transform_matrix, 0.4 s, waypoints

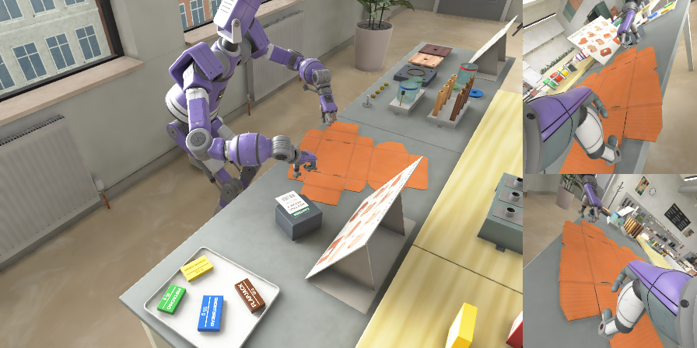R 560 -214 37, 6 11 -99, 45 89 12, 21, tips 16 20 108, 17 70 106, 6 43 73, -10 40 66. L 506 162 38, 8 -8 -99, -68 73 -12, 22, tips 16 -20 109, 17 -70 106, 6 -44 73, -10 -40 65. Base. Camera 969 -1257 925, -39 68 -62, 88 48 -3
right matrix: -0.892 0.449 0.055 0.560 0.452 0.885 0.110 -0.214 0.000 0.123 -0.992 0.037; gripper: 0.021; thumb: 0.016 0.020 0.108; index: 0.017 0.070 0.106; middle: 0.006 0.043 0.073; ring: -0.010 0.040 0.066
left matrix: -0.730 -0.678 0.082 0.506 -0.683 0.725 -0.085 0.162 -0.002 -0.118 -0.993 0.038; gripper: 0.022; thumb: 0.016 -0.020 0.109; index: 0.017 -0.070 0.106; middle: 0.006 -0.044 0.073; ring: -0.010 -0.040 0.065
base: 0.000 0.000 0.000

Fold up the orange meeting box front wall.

right matrix: -0.899 0.434 0.054 0.563 0.437 0.893 0.111 -0.215 0.000 0.123 -0.992 0.027; gripper: 0.027; thumb: 0.016 0.018 0.106; index: 0.016 0.075 0.107; middle: 0.006 0.044 0.074; ring: -0.011 0.040 0.066
left matrix: -0.721 -0.688 0.085 0.502 -0.693 0.716 -0.083 0.157 -0.004 -0.119 -0.993 0.029; gripper: 0.026; thumb: 0.016 -0.019 0.106; index: 0.016 -0.075 0.107; middle: 0.006 -0.043 0.074; ring: -0.010 -0.040 0.066
